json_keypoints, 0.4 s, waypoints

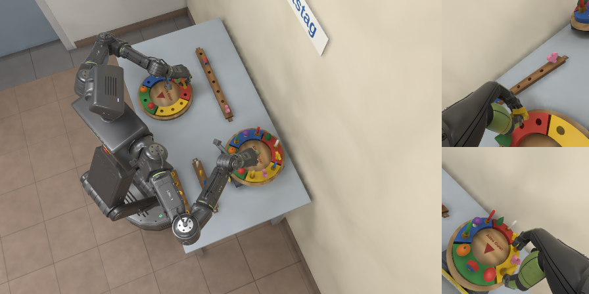R 351 -432 234, 5 -1 -100, 99 -15 5, 60, tips 15 9 125, 24 84 126, 6 84 125, -10 40 66, -21 39 60. L 434 98 128, 6 -2 -100, -95 31 -6, 7, tips 15 -33 124, 24 -55 125, 7 -57 125, -10 -43 56, -22 -42 51. Base. Camera -72 -722 1712, 24 26 -93, 74 -67 1
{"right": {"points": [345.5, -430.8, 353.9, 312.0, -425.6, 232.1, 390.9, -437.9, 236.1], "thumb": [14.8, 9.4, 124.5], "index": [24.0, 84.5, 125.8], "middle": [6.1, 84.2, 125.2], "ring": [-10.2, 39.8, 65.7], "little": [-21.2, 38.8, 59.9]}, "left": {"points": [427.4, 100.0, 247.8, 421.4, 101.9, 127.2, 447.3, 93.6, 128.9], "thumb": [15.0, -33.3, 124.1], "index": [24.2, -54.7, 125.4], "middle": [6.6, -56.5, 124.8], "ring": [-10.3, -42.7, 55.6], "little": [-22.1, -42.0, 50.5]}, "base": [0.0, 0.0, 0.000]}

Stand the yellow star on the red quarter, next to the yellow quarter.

{"right": {"points": [345.3, -430.6, 354.0, 311.7, -425.5, 232.1, 391.1, -437.8, 236.2], "thumb": [14.9, 9.4, 124.5], "index": [24.0, 84.6, 125.8], "middle": [6.0, 84.9, 125.3], "ring": [-10.2, 39.9, 65.0], "little": [-20.9, 38.7, 59.9]}, "left": {"points": [417.9, 93.1, 216.0, 414.9, 94.0, 95.6, 433.9, 87.8, 96.8], "thumb": [16.2, -48.0, 119.2], "index": [22.2, -46.7, 122.4], "middle": [6.0, -50.0, 121.9], "ring": [-10.5, -43.0, 55.6], "little": [-21.6, -41.6, 50.6]}}
